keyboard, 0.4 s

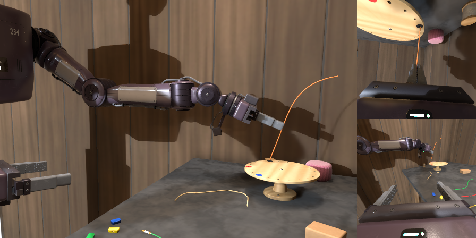R -249 191 603, 74 8 67, 68 -1 -74, 110. L 272 133 848, 90 38 -22, 24 -1 97, 2. Camera 1101, 0 14 99, 100 0 0

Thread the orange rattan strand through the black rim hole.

L> f5 z2
